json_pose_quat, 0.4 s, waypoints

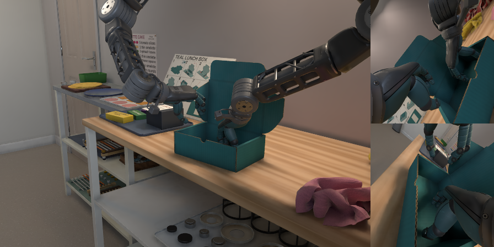R -19 -44 884, 12 -5 -99, 39 92 0, 69, tips 15 6 124, 21 90 125, 4 89 125, -12 90 122. L -57 83 984, 57 18 -80, -79 40 -47, 41, tips 15 -19 124, 21 -75 125, 4 -75 126, -13 -75 122. Base. Camera -777 -700 1250, 64 72 -27, 75 -66 0
{"right": {"position": [-0.019, -0.044, 0.884], "rotation": [0.067, 0.199, 0.978, -0.014], "gripper": 0.069, "thumb": [0.015, 0.006, 0.124], "index": [0.021, 0.090, 0.125], "middle": [0.004, 0.089, 0.125], "ring": [-0.012, 0.090, 0.122]}, "left": {"position": [-0.057, 0.083, 0.984], "rotation": [0.302, -0.539, 0.781, -0.090], "gripper": 0.041, "thumb": [0.015, -0.019, 0.124], "index": [0.021, -0.075, 0.125], "middle": [0.004, -0.075, 0.126], "ring": [-0.013, -0.075, 0.122]}, "base": [0.000, 0.000, 0.000]}

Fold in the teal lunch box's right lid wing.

{"right": {"position": [-0.019, -0.049, 0.957], "rotation": [0.080, 0.193, 0.978, 0.009], "gripper": 0.076, "thumb": [0.015, 0.002, 0.124], "index": [0.021, 0.093, 0.125], "middle": [0.004, 0.093, 0.126], "ring": [-0.012, 0.093, 0.122]}, "left": {"position": [-0.050, 0.073, 0.979], "rotation": [0.258, -0.500, 0.824, -0.065], "gripper": 0.070, "thumb": [0.015, -0.004, 0.124], "index": [0.021, -0.089, 0.125], "middle": [0.004, -0.089, 0.126], "ring": [-0.013, -0.090, 0.122]}}
